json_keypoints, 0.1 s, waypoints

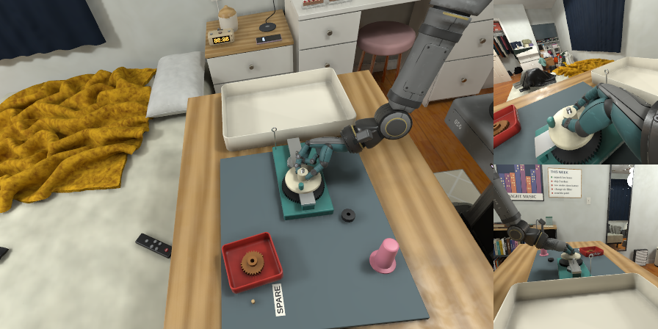R 579 48 84, 62 53 -58, 65 -76 -1, 8, tips 15 24 104, 13 53 104, 5 38 52. Base. Camera 669 484 634, 6 -66 -75, -99 7 -14
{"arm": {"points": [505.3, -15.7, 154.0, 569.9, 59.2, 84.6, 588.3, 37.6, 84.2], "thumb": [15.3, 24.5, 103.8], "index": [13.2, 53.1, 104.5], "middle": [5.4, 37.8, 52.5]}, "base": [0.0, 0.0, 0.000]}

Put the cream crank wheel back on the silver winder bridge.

{"arm": {"points": [505.0, -15.6, 152.0, 572.4, 56.2, 82.6, 585.3, 40.9, 82.3], "thumb": [17.6, 54.5, 89.7], "index": [17.7, 25.5, 90.0], "middle": [5.4, 37.3, 53.2]}, "base": [0.1, 0.2, 0.000]}
